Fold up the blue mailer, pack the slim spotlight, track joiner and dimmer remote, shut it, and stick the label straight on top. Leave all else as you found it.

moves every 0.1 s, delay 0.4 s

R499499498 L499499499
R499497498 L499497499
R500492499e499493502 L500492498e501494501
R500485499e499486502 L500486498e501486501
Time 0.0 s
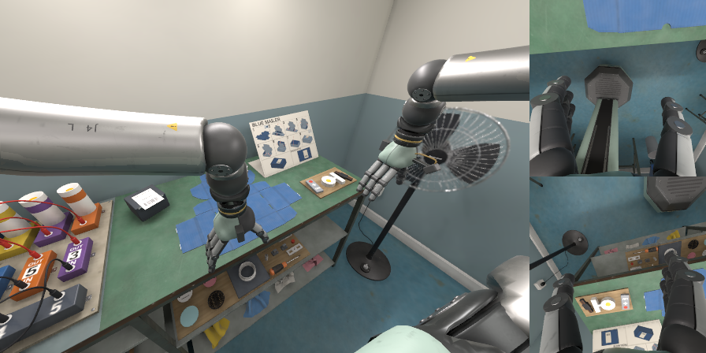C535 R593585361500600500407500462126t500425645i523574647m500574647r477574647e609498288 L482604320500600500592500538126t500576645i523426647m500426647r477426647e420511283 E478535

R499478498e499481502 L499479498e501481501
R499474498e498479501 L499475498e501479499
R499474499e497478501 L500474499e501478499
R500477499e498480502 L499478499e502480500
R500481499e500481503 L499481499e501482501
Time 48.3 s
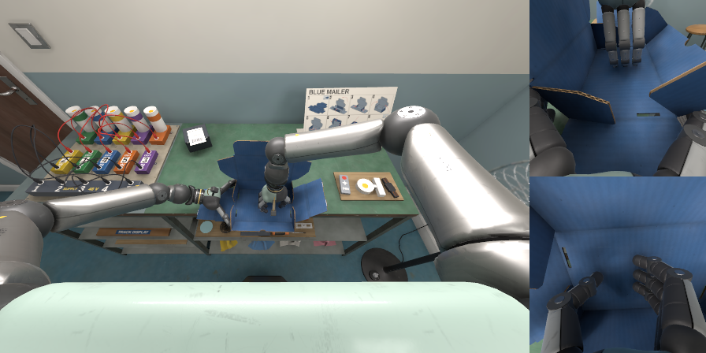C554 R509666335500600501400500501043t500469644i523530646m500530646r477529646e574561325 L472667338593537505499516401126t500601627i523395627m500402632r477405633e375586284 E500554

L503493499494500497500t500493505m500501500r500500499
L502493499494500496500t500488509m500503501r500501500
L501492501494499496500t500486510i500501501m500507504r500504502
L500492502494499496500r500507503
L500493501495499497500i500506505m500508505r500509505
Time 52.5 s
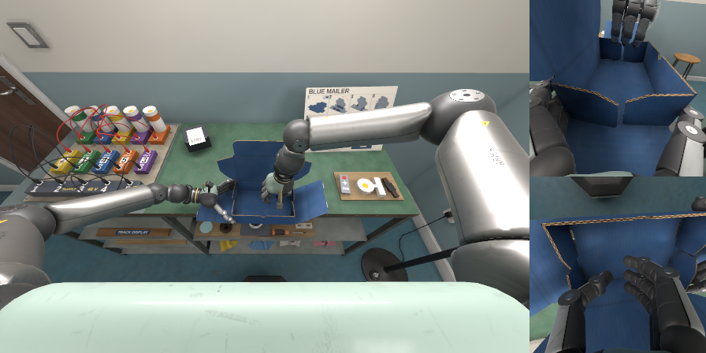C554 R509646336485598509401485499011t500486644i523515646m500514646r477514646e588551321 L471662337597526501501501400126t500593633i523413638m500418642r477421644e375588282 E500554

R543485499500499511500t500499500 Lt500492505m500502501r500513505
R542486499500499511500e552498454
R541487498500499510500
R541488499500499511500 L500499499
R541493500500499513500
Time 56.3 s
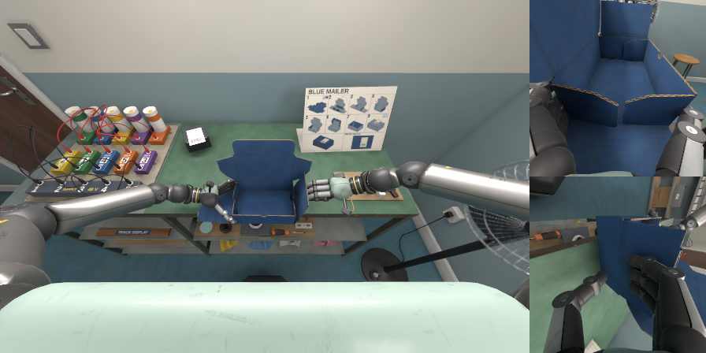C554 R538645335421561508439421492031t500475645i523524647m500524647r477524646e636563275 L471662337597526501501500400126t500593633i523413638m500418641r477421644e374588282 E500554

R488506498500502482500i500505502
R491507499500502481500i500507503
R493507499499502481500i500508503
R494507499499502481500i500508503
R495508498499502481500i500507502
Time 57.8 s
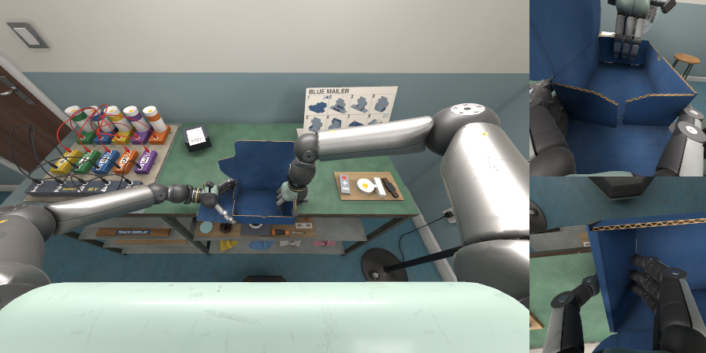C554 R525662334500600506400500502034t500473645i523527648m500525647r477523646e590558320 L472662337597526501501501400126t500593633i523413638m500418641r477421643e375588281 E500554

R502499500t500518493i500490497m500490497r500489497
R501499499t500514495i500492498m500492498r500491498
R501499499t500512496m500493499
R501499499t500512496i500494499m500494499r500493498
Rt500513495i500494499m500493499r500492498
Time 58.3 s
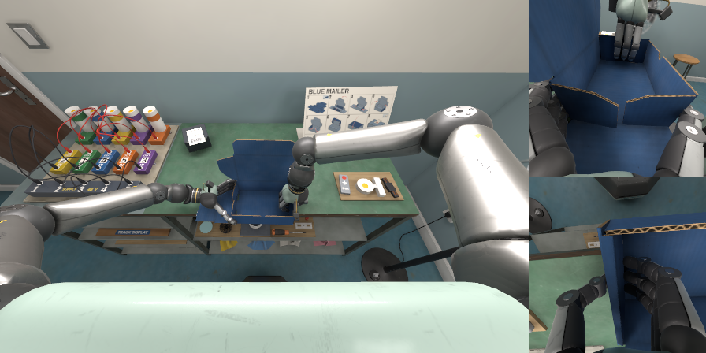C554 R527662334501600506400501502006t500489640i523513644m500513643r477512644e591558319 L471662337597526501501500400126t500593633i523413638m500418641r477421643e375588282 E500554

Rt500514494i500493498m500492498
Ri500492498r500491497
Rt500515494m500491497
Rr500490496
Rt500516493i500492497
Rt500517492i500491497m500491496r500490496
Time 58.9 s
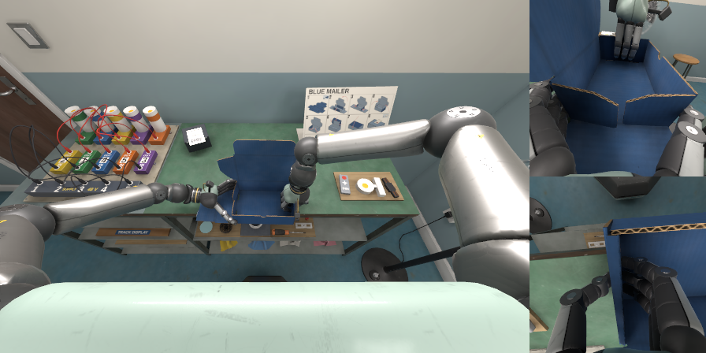C554 R528662334501600506400501502004t500489642i523512645m500511645r477511645e592558319 L471662337597526501501500400126t500593633i523413638m500418641r477421643e375588282 E500554

hold
hold
R499502499
R499506499
R499508499
R500511500
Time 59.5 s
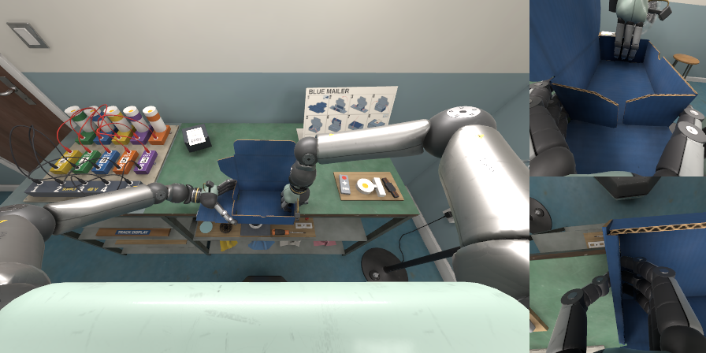C554 R528662334501600506400501502004t500489643i523511645m500511645r477511645e592558319 L471662337597526501501500400126t500593633i523413638m500418641r477421643e375588282 E500554

R500514500t500518491m500491497r500491497
R500517499
R500516499
hold
R500510499499500500500
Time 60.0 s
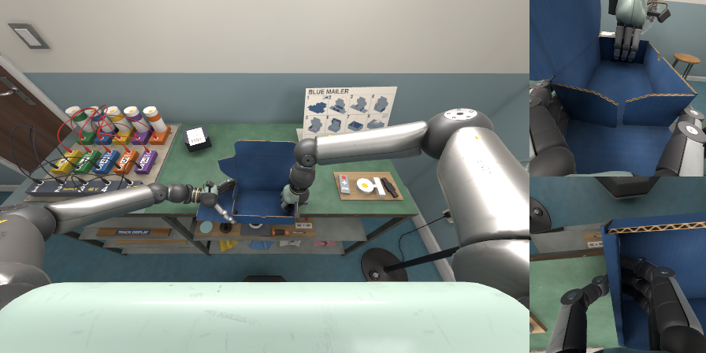C554 R528665335501600507400500502003t500489642i523511645m500510644r477510644e592560320 L471662338597526501501501400126t500593633i523413638m500418641r477421643e375588283 E500554

hold
hold
R500508499498500500500 Lt500496503m500500501r500507503
R500506499496500500500 L500499500t500499500m500500501r500500501
R500505499496500500500 L487496500t500501500m500500499r500499500
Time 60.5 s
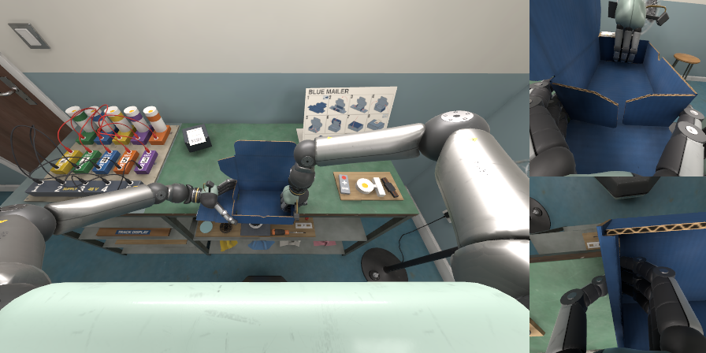C554 R528665335501600506400500502003t500489642i523510645m500510644r477510645e591560320 L471662338597526501501501400126t500593633i523413638m500418641r477421643e375588283 E500554

R500504499496500500500 L473492500t500501499i500499499m500500499
L464490500t500501499i500498499m500499499r500500499
R500504499 L466490499501500500500t500498502m500499500r500504502
L478489494507501503500t500495504i500502502m500503502r500507503
L492488488513502506500t500491507i500506505m500507505r500510503
L498487486516503507500t500489508i500510507m500510506r500510502
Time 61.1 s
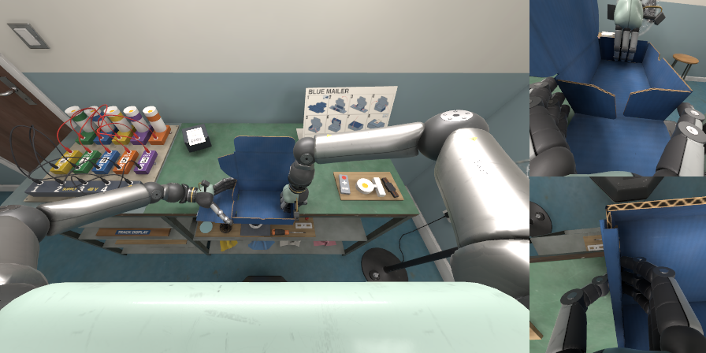C554 R527665335501600501400500502004t500489642i523511645m500511645r477510645e590560320 L464660338597526501501500400126t500594632i523413637m500417640r477419643e371584279 E500554

L499487485516503508500t500488508i500510507m500510505
L499487485516503508500t500487507i500511505m500510502
L498488485517503507500t500487505i500511504m500503501
L498487485517503507500t500489503i500509502m500503500
R500504500 L499487485517502507500t500501500i500498500m500502500r500501500
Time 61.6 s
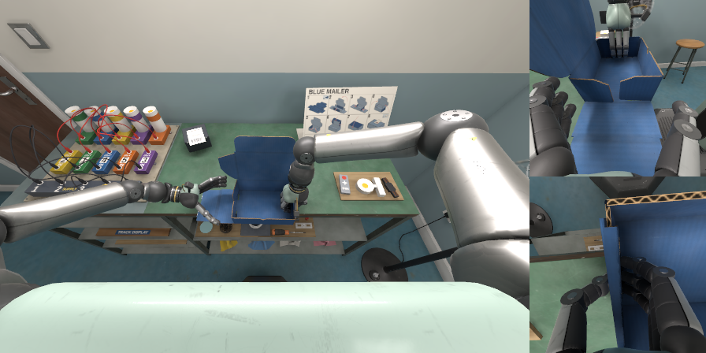C554 R528665335501600501400501502004t500489642i523511645m500511645r477510645e591560320 L455653332594535505497523403126t500584640i523420643m500425646r477432646e364575272 E500554

R500504506 L500488485516502507500t500498501i500499501m500507501r500504501
R500504513 L501489486516503507500t500498500i500503500m500501500r500499500
R501504519499499500500 L504489488517503507500t500495502i500504501m500501501r500501501
R502504522499498500500 L506489489517503507500t500491503i500506501m500503501r500503501
R502504521e492499503 L508489489516505506500t500498500i500500499m500499500r500499500
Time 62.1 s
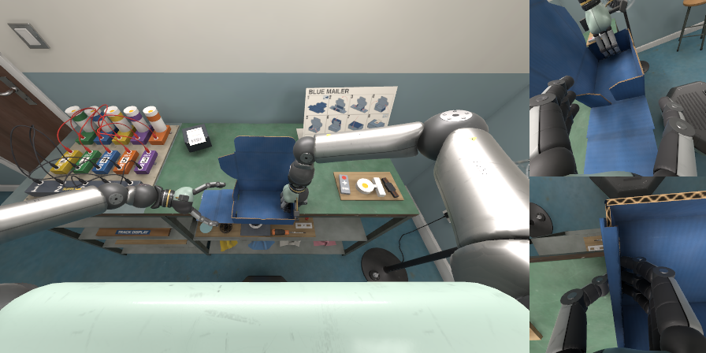C554 R527665336500600501400500502003t500489642i523511645m500511645r477510645e590560320 L454647325588545513487550415124t500575645i523427646m500433647r477434647e358566262 E500554

R502504517e492498503 L510490490516506505500t500498500i500501500m500501500r500501500
R502504510500500500500 L512492491516507504500t500494501i500503501m500503501r500502501
L514492492516507504500t500502499i500499500m500498499r500498499
L517492493516507504500t500503498i500499499
L519493493516508504500t500504498
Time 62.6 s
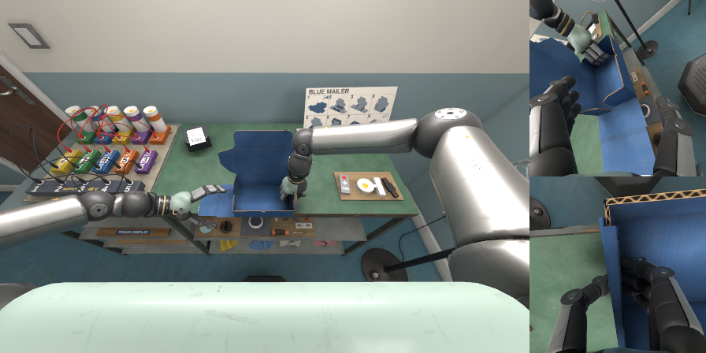C554 R527665346500600501400500500003t500489642i523511646m500511645r477511645e587559321 L457641319584550521474572436116t500568646i523432647m500434647r477434647e356562255 E500554

L520493493516508504500
L519493494516508503500
L519493495516508503500e501502508
L519493494516507504500e502502509
L519493495516507504500
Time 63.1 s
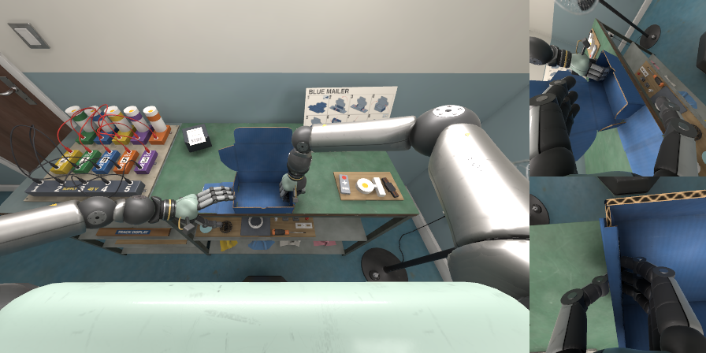C554 R527665347500600501400500499003t500490642i523511646m500511645r477511645e587559321 L466637316583549524460585465119t500569645i523432646m500432647r477432647e356563255 E500554

L519493494516508503500
L519493494516508503500
L519493494516507504500
L519493494516507504500
L518493494515507504500
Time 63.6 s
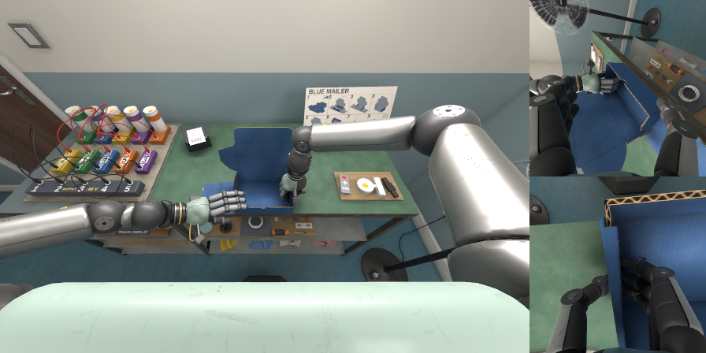C554 R527665347500600501400500499003t500490642i523511646m500511645r477511645e587559322 L476634313584547527451587498119t500569645i523432646m500432647r477432646e357565259 E500554

L511496497509504502500
hold
L501500500
L501500499500500500500
hold
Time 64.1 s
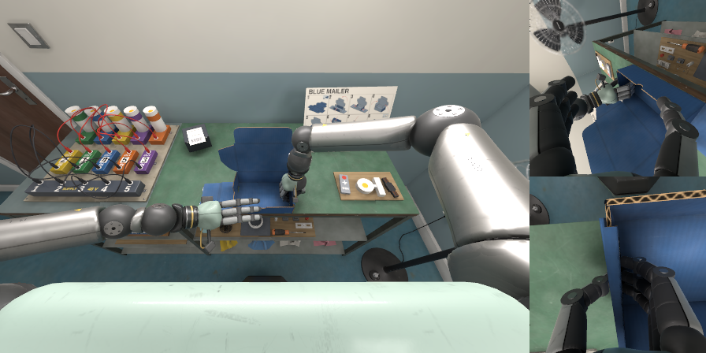C554 R527665347500600501400500499003t500490642i523511646m500511645r477511645e587559321 L484631310584546528447581526119t500569645i523432646m500432647r477432646e359568264 E500554

hold
L501499500
hold
Rt500514494i500492497m500493498r500492498
Rt500512495i500494497m500494498r500494498
Rt500510496m500495498r500495498
Rt500509497i500495498m500496499
Rt500508498i500496499r500496499
Rt500507498m500496499
hold
Rt500506498m500496499r500496499 L509501501504501500500
Ri500496499 L523502502511503500500
Rm500497499 L533504503515505501500
Ri500497499 L536505504516505501500e520526528
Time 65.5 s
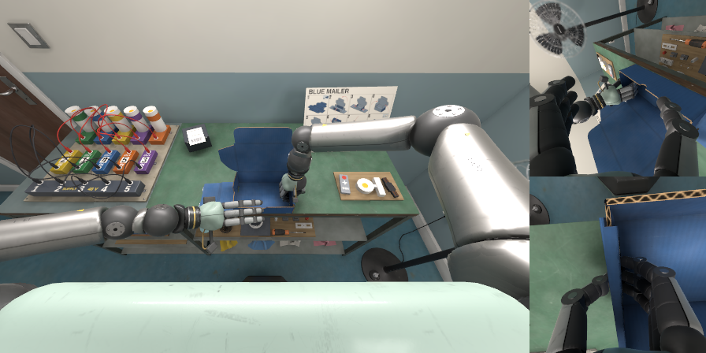C554 R527665347500600501400500500005t500489643i523512646m500512645r477512645e587559321 L485630310584545529448581527119t500569645i523432646m500432647r477432646e359568264 E500554

L534505505517504500500e521525526
L534506504517505500500
L534507505517505500500
L534507506517504500500
L533508506517504500500
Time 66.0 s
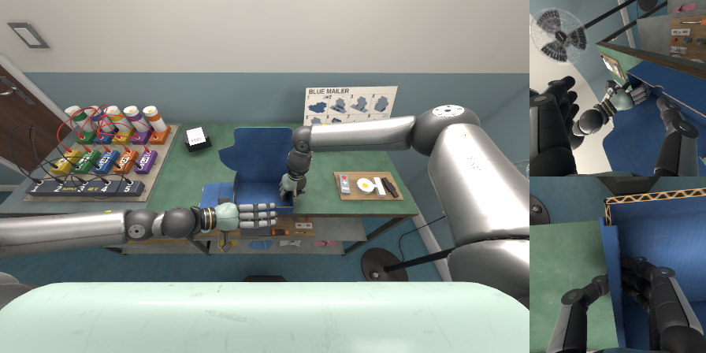C554 R527665347500600501400500500005t500489643i523512646m500512645r477512645e587559321 L498633312586539532450572548119t500569645i523432646m500432647r477432646e367580276 E500554

L533508506516505501500
L534510507514504501500
L535512508511503500500e533520518
L528510506507502500500
L514505503
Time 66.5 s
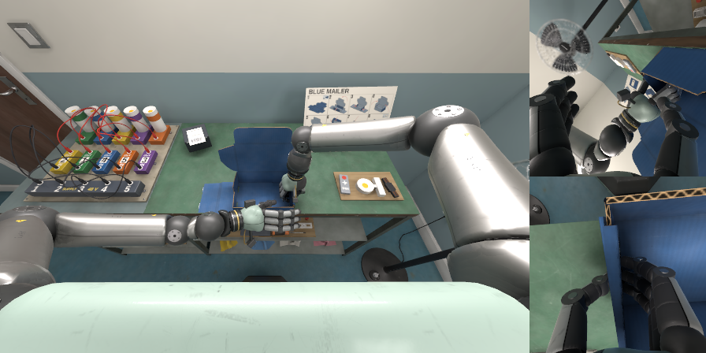C554 R527665347500600501400500500005t500489643i523512646m500512645r477512645e587559321 L517637316589529535455552573119t500569645i523432646m500432647r477432646e381595286 E500554

L503501500
hold
hold
L500503500
L500507500
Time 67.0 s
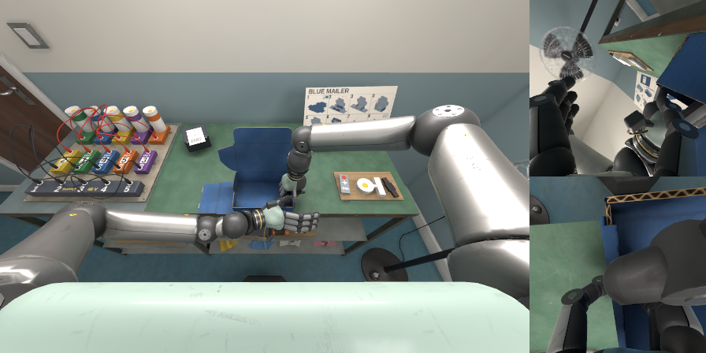C554 R527665347500600501400500500005t500489643i523512646m500512645r477512645e586559321 L529641319591524534458541581119t500569645i523432646m500432647r477432646e391601291 E500554

L500509499
L500511499
L501514499
L501516498t500503499
Lt500505499
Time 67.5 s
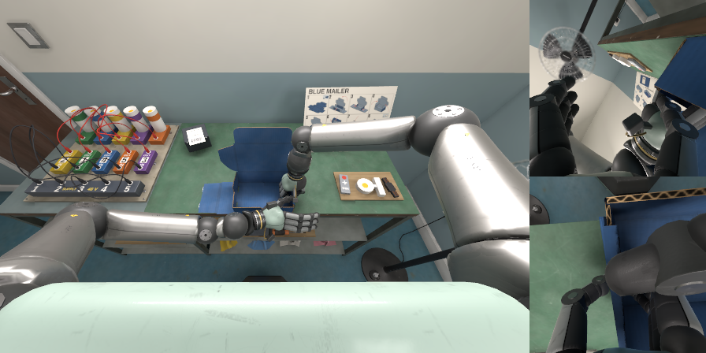C554 R527665347500600501400500500005t500489643i523512646m500512645r477512645e587559321 L529642319591524535458541581119t500569645i523432646m500432647r477432646e392602290 E500554

Lt500508498
Lt500512497
Lt500515496
Lt500516495
Lt500518494
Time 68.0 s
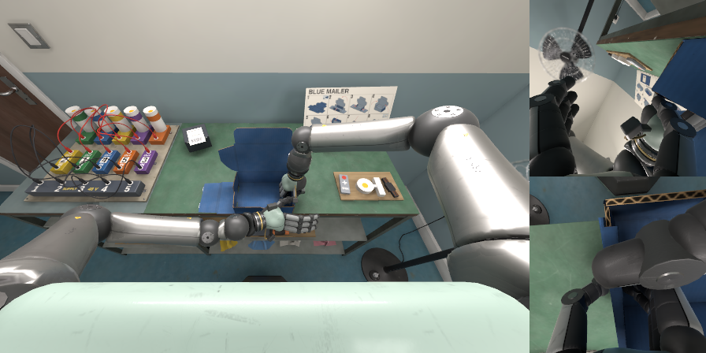C554 R527665347500600501400500500005t500489644i523511645m500512645r477512645e586559322 L530644319591523535458538583111t500561647i523432646m500432647r477432646e393603290 E500554

L496511499t500519494
L496514499t500520493
L496517500t500521493
L496518500t500522492
Lt500523491
Lt500524490
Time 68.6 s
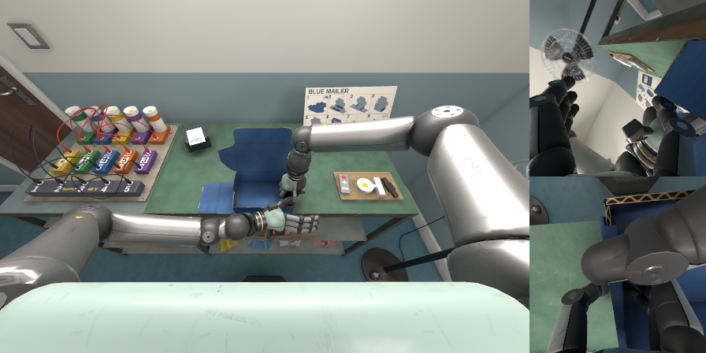C554 R527665347500600501400500500005t500489644i523512645m500512645r477512646e586559322 L531644319591522534460538583113t500563647i523432646m500432647r477432646e393603290 E500554

Lt500526490
Lt500527489
Lt500527489
Lt500527488
L494519502t500527488
L494521502t500528488
L494522502t500528488
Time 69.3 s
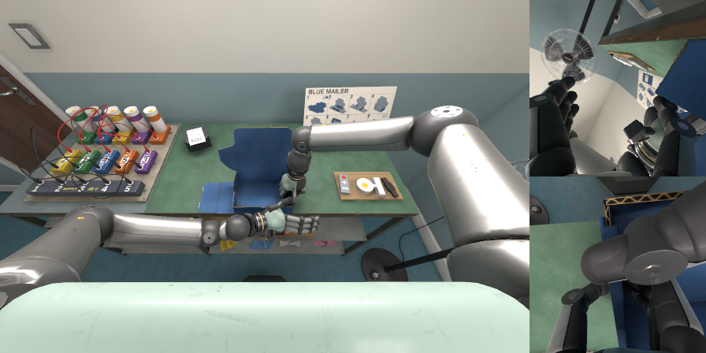C554 R527665348500600501400500500005t500489644i523512645m500512645r477512646e586559322 L531645319591521535460536584115t500565646i523432646m500432647r477432646e394604291 E500554

Rt500508497i500498500m500496499r500495499
Lt500529487
hold
hold
L494523503t500530486
L494525503
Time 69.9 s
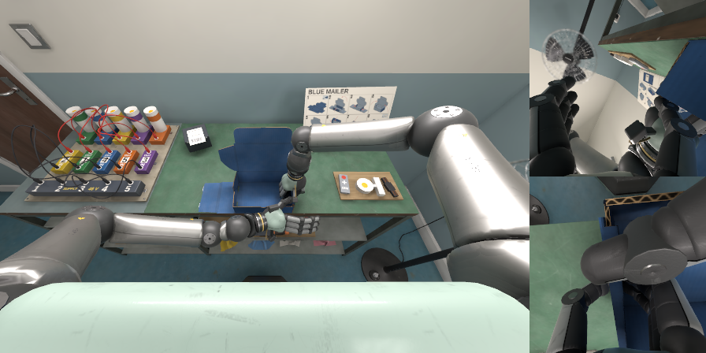C554 R527665348500600501400500500005t500489644i523512646m500512646r477512646e586559323 L531645319591521535460535585116t500565646i523432646m500432647r477432646e394604291 E500554

hold
Lt500531485
hold
Lt500532484
hold
Lt500533484
hold
L493526504
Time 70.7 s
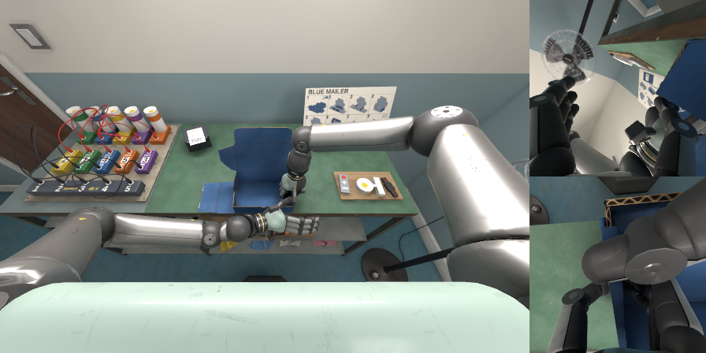C554 R527665348500600501400500500005t500489644i523512646m500512646r477512646e586559323 L531645319591521535459534585116t500566646i523432646m500432647r477432646e394605291 E500554

L493528504
Lt500533484
Ri500498500r500494497
L493528505t500533483
Lt500534482
L493528505
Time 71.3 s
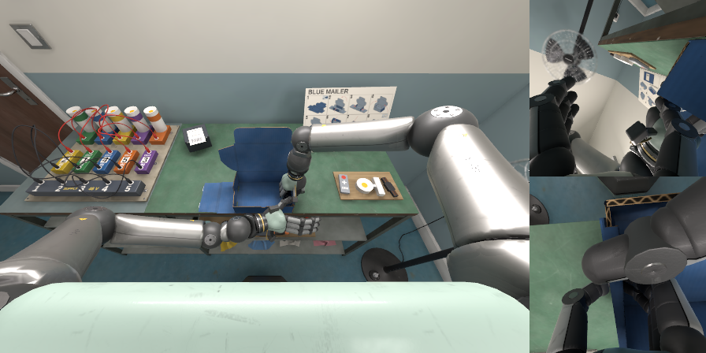C554 R527665349500600501400500500005t500489644i523512646m500512646r477512646e586559323 L531645319591520536459533585117t500567646i523432646m500432647r477432646e395605291 E500554

Lt500535481
L493526505
L493520505
L494513505
L494506505
L493501505
L492505505t500528484
L492512502t500521487e498498499
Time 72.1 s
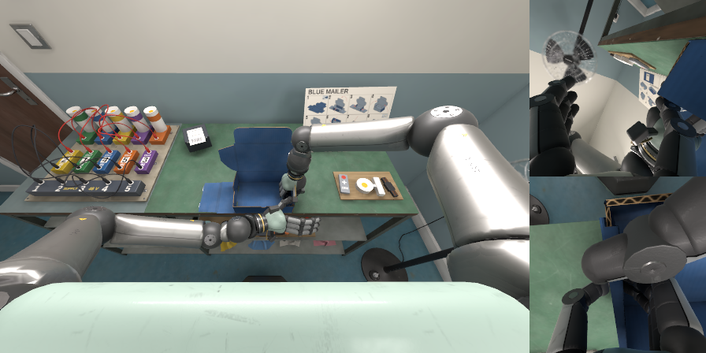C554 R527665348500600501400500500005t500489644i523512646m500512646r477512646e586559323 L531645319591521535460533585119t500568645i523432646m500432647r477432646e394604291 E500554

L492517502t500517489
L491520502t500516491
L491523502t500515492
L491525502t500514493
Rt500508496i500499500m500495498r500494498 L493524501t500514493
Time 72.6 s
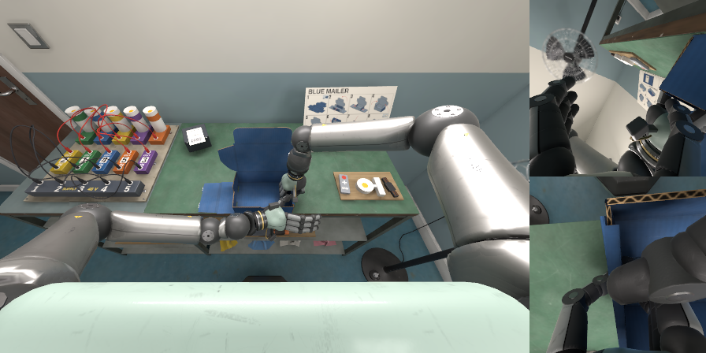C554 R527665348500600501400500500005t500489644i523512646m500512646r477512646e586559322 L531643319592522534460537584126t500580641i523432646m500432647r477432646e393603291 E500554

Lt500515493
Lt500516493
Lt500515493
Lt500515493
Lt500515494
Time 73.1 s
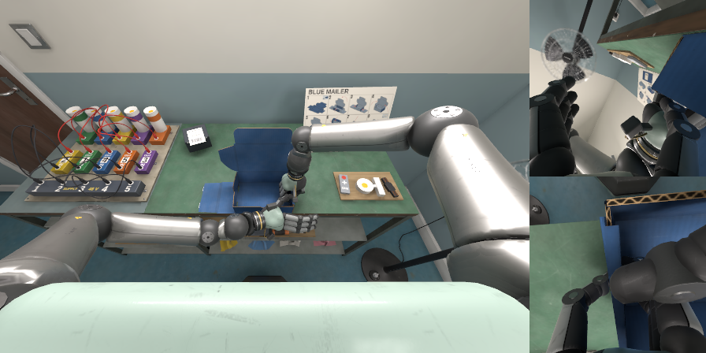C554 R527666348500600501400500500005t500489644i523512646m500512646r477512646e586559322 L530644321591520536459534585123t500572644i523432646m500432647r477432646e393603291 E500554

hold
Lt500515494
Rt500509496 Lt500515494
R501501499t500515492i500496499m500492497r500490496 L496512495
R501500499t500520488i500493498m500489495r500487494 L495501494t500514495
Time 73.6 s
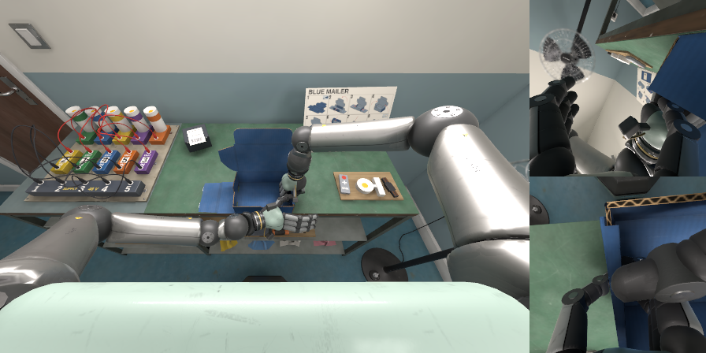C554 R527666348500600501400500500005t500489644i523512646m500512646r477512646e587559322 L529645321591521536459533585121t500570644i523432646m500432647r477432646e393603290 E500554

R501499499 L497481495t500503499
R501497499t500520489i500492498m500489496 L498472494t500491504i500502500m500501500r500501500
L489479495493499499500t500485505i500505500m500504500r500505500
L476487499488496499500t500484503i500508500m500508500r500508500e479480496
L468492501485495499500t500485502i500510500m500510500r500510500
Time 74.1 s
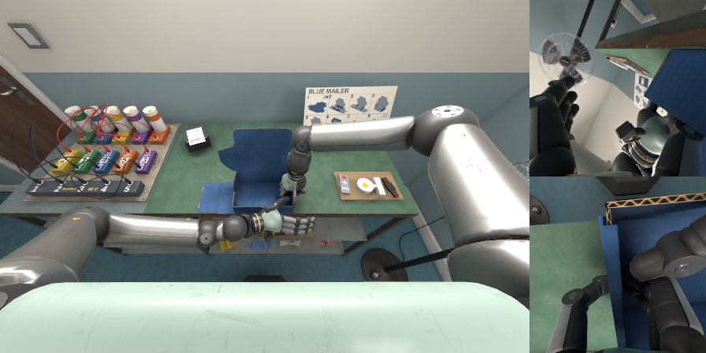C554 R527665347500600500400500500004t500490643i523512646m500511645r477511645e587559321 L528643318590524535458539582126t500582640i523432646m500432647r477432646e390601288 E500554

R500500499 L467494502485495499500t500488501i500511500m500511500r500510500
R500500495500499500500 L467494502485495500500t500491500i500511500m500511500r500511500
R500500489500498500500 L467494501485495500500t500493500i500511500m500511500r500511500
R500500484501498500500 L468494501485495499500t500493500i500511500m500511500r500512500
R501500481501497499500 L468494501485495499500t500492500i500511500m500511500r500512500
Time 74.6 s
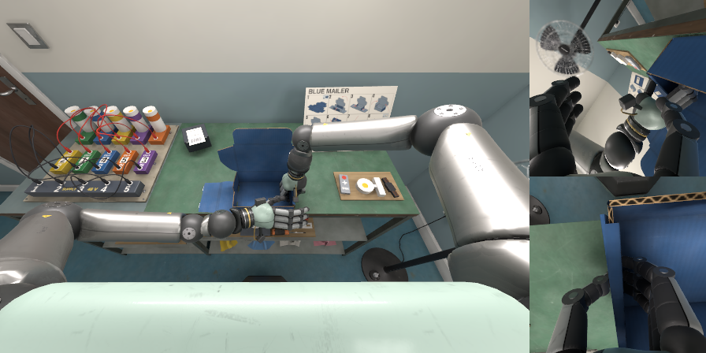C554 R527665347500600500400500500004t500490643i523512646m500511646r477511645e587558321 L517636318589530535454554571105t500564645i523442646m500441647r477442646e379592285 E500554

R501500482500497499500 L468494502485495500500t500491500i500512500m500512500r500512500
R501500485500497500500 L467494502485495500500t500490500i500512500m500512500r500512500
R500500490 L467494502485495499500t500490500i500505500m500505500r500505500
R500500495t500518490m500490496r500490496 L468494502485495499500t500490500i500505500m500505500r500505500
Rt500509496i500496499m500495498r500495498 L471500499488495499500t500490500i500503500m500504500
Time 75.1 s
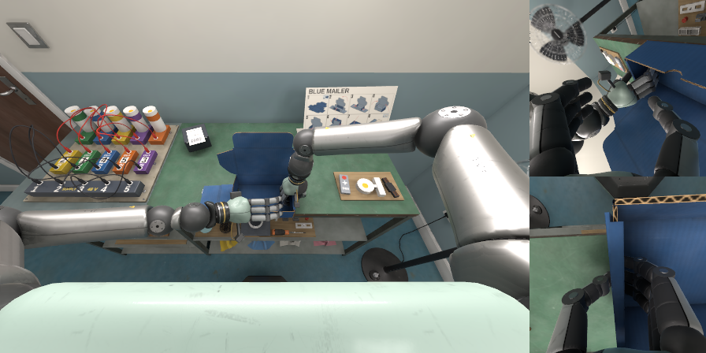C554 R527665340500600501400500496004t500490643i523512646m500511646r477510645e589559320 L499633319586538535449572547078t500553645i523458646m500458647r477459646e366578275 E500554

Rt500499500i500501500m500501500r500501500 L474507496493495498500t500490500
L476512494496495497500t500497500i500502500r500502500
R501499499i500501500m500501500r500501500 L476514494497494497500i500500501r500501500
Rt500500499i500501500m500501500 L476514494497494497500t500498500i500501500
Rt500499500i500502500m500502500r500502500 L476513493496495497500t500496499i500502500m500502500r500502500
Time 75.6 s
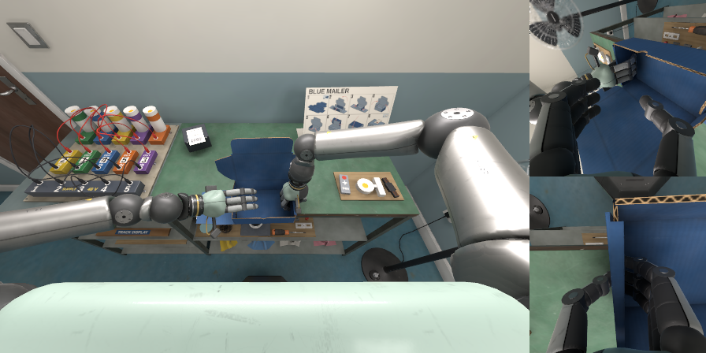C554 R527665337500600500400500494005t500489643i523512646m500511646r477511645e590559320 L481631320583545532447582523054t500540645i523468646m500468647r477468647e359568263 E500554

Rt500494500i500507500m500505500r500506500 L476513493496494496500t500487498i500506499m500506499r500506499
Rt500490501i500509500m500507500r500507501 L475514493497494496500t500498500i500500499m500500499r500499500
R500485498501501500500i500506500r500506501 L476514493497494497500t500499500i500499500m500498500r500498500
R499466496503502500500i500502500r500504501e504479500 L476513493497494497500
R496455495503504500500e502473501 L477513492496494497500t500501500r500499500
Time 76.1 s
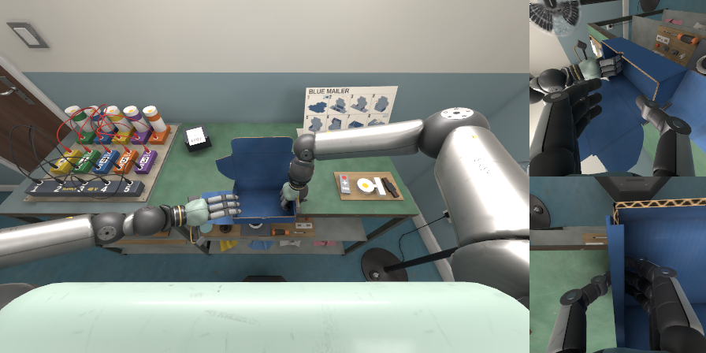C554 R527665337500600500400500494011t500486644i523516646m500515646r477514645e590559320 L466639317582542539451587510045t500533645i523470647m500471647r477471646e356565253 E500554

R492455494503504500500e494465502 L476514492496494497500
R479469496502503500500r500501500e479470507 L476514493497494497500
R464489498 L476515493497494497500
R463511499 L476514493496494496500
R472528500 L476512493496495496500
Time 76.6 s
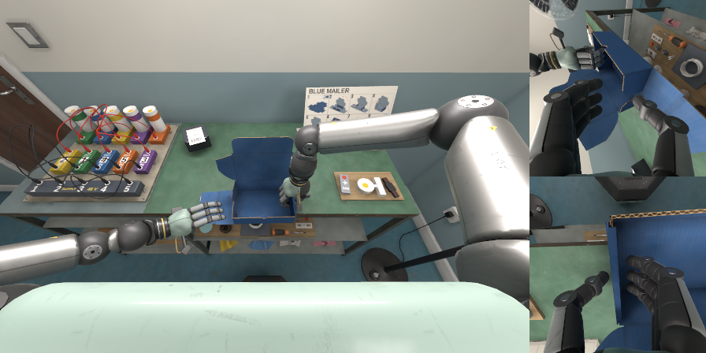C554 R526650336500600504400500498025t500477644i523521646m500520646r477520647e591548320 L454646313580540545455589500045t500532645i523470646m500469646r477469646e354562247 E500554

R485541499 L478511492497495497500
R495545498499500500500 L480510492497494498500
R500535498 L486507493497496498500
R501519499500500501500 L494503497499498499500
R501509500
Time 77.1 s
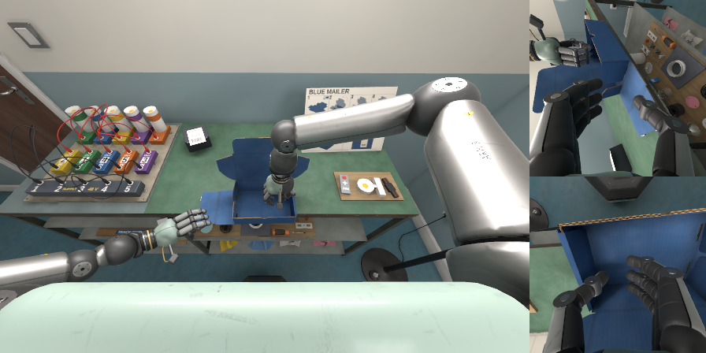C554 R510656335501600505400501500025t500477645i523521646m500521646r477521647e575552325 L439654309577538551463592489045t500532645i523470646m500469646r477469646e355561244 E500554

R502509499i500501501
R502509499r500499500
Rt500504499i500500501m500499500r500498499
R502509499t500509498i500497500m500497500r500495499
Rt500514496i500495499m500494499r500493498
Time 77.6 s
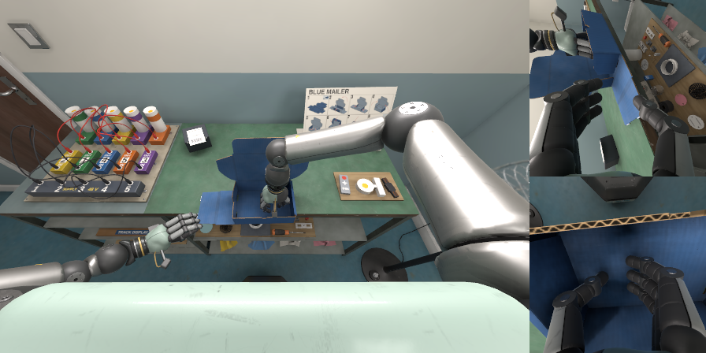C554 R509666336500600504400500500026t500477644i523520645m500520646r477521647e573559325 L435657308576537553465592485045t500532645i523470646m500469646r477469646e354561244 E500554

hold
Rt500508498r500497499
Rt500492503i500504503m500504502r500506502
Rt500489504i500507504m500506503r500509502 L503499500
Rt500489504i500508505m500507504r500510503 L504499501
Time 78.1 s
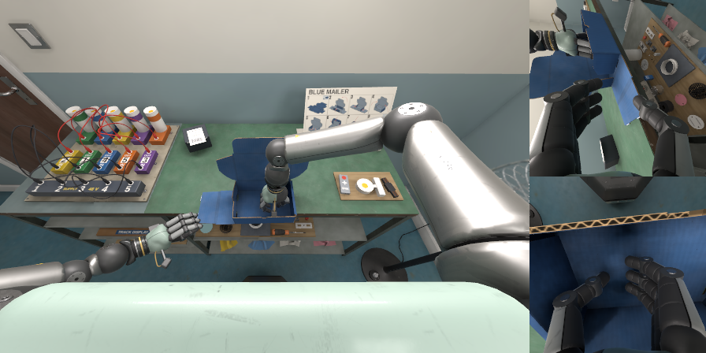C554 R508666336499600504400499500015t500484642i523517644m500517645r477516645e573560325 L435657309576537553465592485045t500532645i523470646m500469646r477469646e354561244 E500554

Rt500489503i500508504m500507503r500509502
Rt500489503i500508504m500507503
R504509499t500490504i500508504m500507503
Rt500490504i500509504m500508503 L500503500
R504509499t500489503r500503501 L499519504500498500500
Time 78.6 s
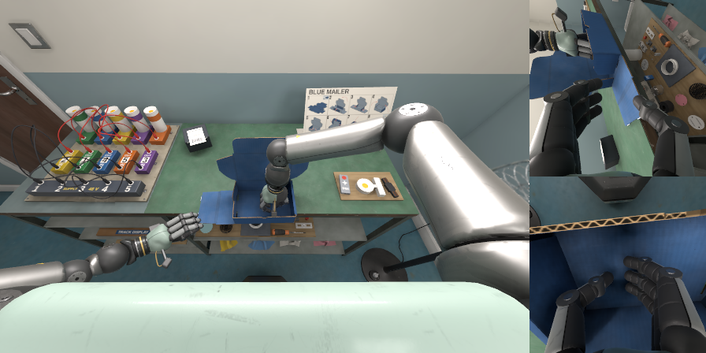C554 R509666336499600504400499500017t500483643i523518645m500518646r477520646e574560325 L436657309576537553465592486045t500532645i523470646m500469646r477469646e354562245 E500554

R504508499i500510504m500509502 L499534512500497500500e507529522
Rt500488503i500510504r500500501 L502529527
Ri500510504 L505511538
R503509499t500490503i500511504r500499501 L506485526499502502500
Rr500498500 L507464509499505504500
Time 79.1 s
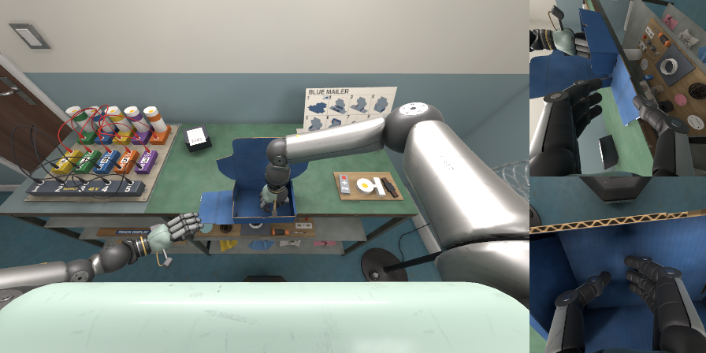C554 R509665336499600504400499500023t500479644i523519646m500520647r477525647e573559326 L435664311575537555465592485045t500532645i523470646m500469646r477469646e356568249 E500554

Ri500513504 L510456501499506505500
Rm500505502r500498500 L515456501499507505500
Ri500514504m500504502r500497500 L520459503499507504500
Rr500497499 L525462505499507504500
Ri500515503 L530466505499507504500t500499500
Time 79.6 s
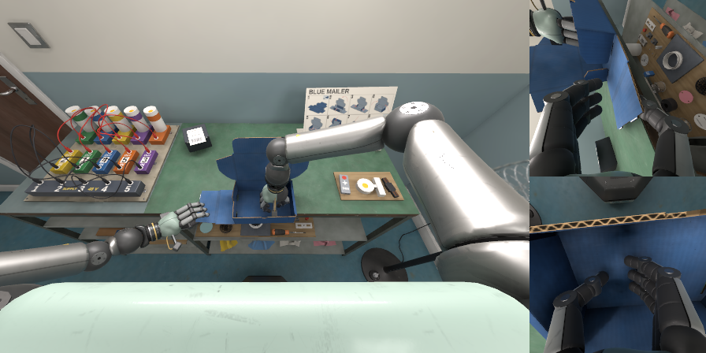C554 R509665336499600504400499500028t500477645i523518646m500523647r477523648e573559325 L438656322576541551461591486046t500533645i523470646m500469646r477469646e355564250 E500554

Ri500515503m500503501r500500499 L534471505499507505500
L538477505499508505500
Rm500502501 L541481505499508504500t500498500
Ri500514503 L543486504499507504500
Ri500515503m500501501 L540488504499506504500t500499500i500502500m500502500r500501500e509509535
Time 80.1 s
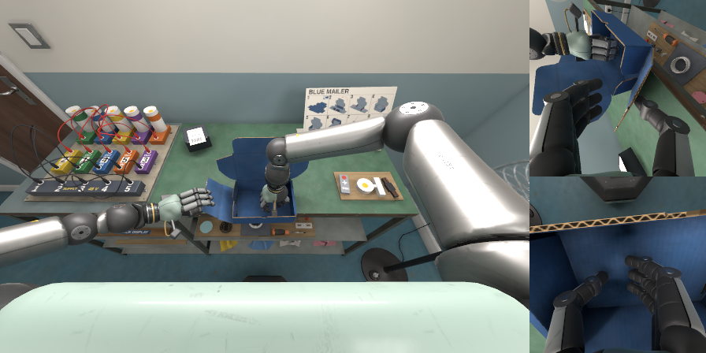C554 R509665336500600503400500499029t500477645i523520647m500523647r477520647e573559326 L452637324578548540452587489047t500534645i523470646m500469646r477469646e354558249 E500554

Rt500492502 L517484503498506503500t500501500i500505500m500505500r500505500
L492478503496506503500i500508500m500508500r500508500
Rm500500501 L479476502495505503500i500510500m500510500r500511500
L479477502495505503500i500511500m500511500r500511500
Rt500493502m500499500 L488485502t500496500i500500499m500500499r500499500
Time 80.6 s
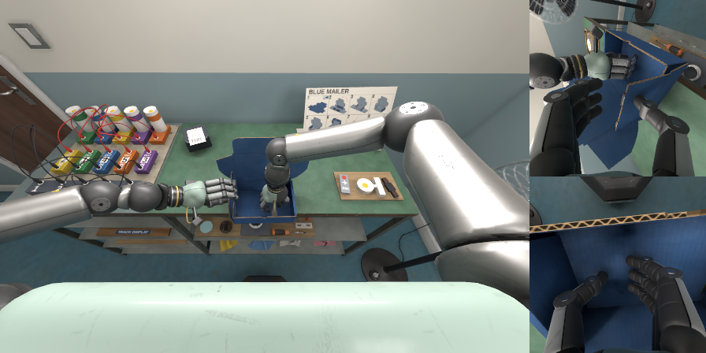C554 R509665336499600503400500499029t500477645i523521647m500523647r477521646e573559325 L470628326579555528445583494045t500533645i523471646m500471646r477470646e357562263 E500554

Lt500490498i500501499m500501499r500500499
Lt500499500i500501500m500501500r500501500
Ri500513503 Lt500498500i500503501m500503501r500504500
Rm500498500 Lt500497501i500503501m500503501
Rt500494502 Lt500492500i500504500m500504500r500504500
